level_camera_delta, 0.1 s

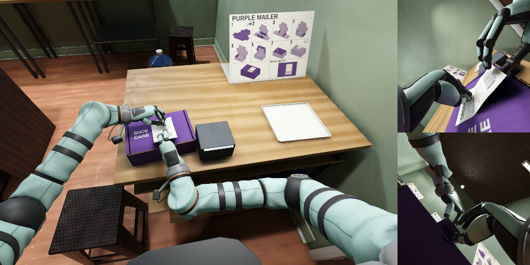R -99 464 336, -23 46 86, -23 -88 41, 17, tips 12 23 105, 18 53 106, 3 53 105. L -119 479 418, 51 85 16, -75 53 -41, 0, tips 11 -37 104, 18 -41 105, 2 -41 106. Base. Head -10 46. Camera 1386, 1 78 62, 100 -2 0

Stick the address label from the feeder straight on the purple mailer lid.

R504497488500500500498t499502500i500500500m500500500 L500505500499500500500t502495499i499505498m501504498 B500500500
